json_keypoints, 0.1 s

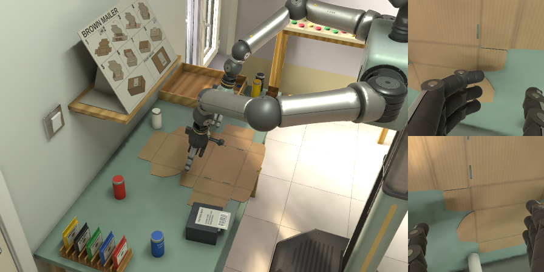R 645 -67 949, 16 19 -97, -5 98 18, 126, tips 0 -75 145, 23 74 147, 0 74 147, -23 74 147. L 646 202 950, 18 -19 -97, 2 98 -19, 60, tips 0 79 144, 23 1 141, 0 1 141, -23 1 141. Base. Camera 242 1343 2023, 24 -74 -63, -94 -34 4
{"right": {"points": [625.9, -89.4, 1065.1, 648.2, -138.6, 935.4, 641.0, 4.9, 962.0], "thumb": [0.0, -75.3, 145.1], "index": [23.0, 73.7, 146.7], "middle": [0.0, 73.7, 146.7], "ring": [-23.0, 73.7, 146.7]}, "left": {"points": [625.1, 224.4, 1066.2, 647.2, 241.0, 942.7, 645.2, 162.3, 957.8], "thumb": [0.0, 78.7, 144.0], "index": [23.0, 0.8, 140.7], "middle": [0.0, 0.8, 140.7], "ring": [-23.0, 0.8, 140.7]}, "base": [0.0, 0.0, 0.000]}

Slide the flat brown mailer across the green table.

{"right": {"points": [630.3, -89.4, 1025.8, 653.4, -138.3, 896.1, 646.1, 5.1, 923.0]}, "left": {"points": [628.2, 225.3, 1028.7, 650.9, 241.6, 905.3, 649.2, 162.9, 920.6], "thumb": [0.0, 78.0, 143.8], "index": [23.0, 1.1, 140.5], "middle": [0.0, 1.1, 140.5], "ring": [-23.0, 1.1, 140.5]}}
